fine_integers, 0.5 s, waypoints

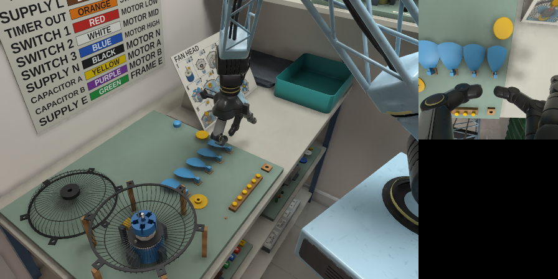R 621 9 97, 0 -3 -100, 31 -95 3, 21, tips 0 -23 158, 30 124 157, 0 21 160, -30 120 161. Base. Camera 0 584 763, 61 -49 -63, -61 -79 2
62092,925,9668,30752,4829,-12,2058,0,-2322,15782,3034,12449,15699,0,2066,15972,-3034,11971,16137,0,0,0

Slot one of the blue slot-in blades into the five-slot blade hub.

62974,-1277,6709,30729,4780,73,1962,0,-2282,15769,3034,12444,15665,0,2017,15996,-3034,12472,15661,22,5,-1
